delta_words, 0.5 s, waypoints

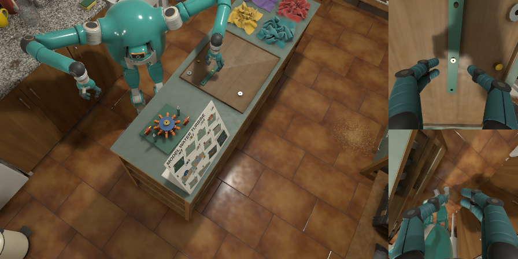R -531 1345 825, 1 100 -1, -100 0 -10, 28, tips 0 -23 145, 12 22 147, -12 22 147. L 157 1451 1119, 1 100 0, -82 0 58, 54, tips 0 36 146, 12 -35 147, -12 -35 147. Base. Camera 1520, 2 91 42, 100 -2 0

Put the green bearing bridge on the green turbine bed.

R right 0 open 1t500500500i500500500m500500500 L down 29 near 1 tipaway 0 close 16t500491500i500510500m500508500 B500500500
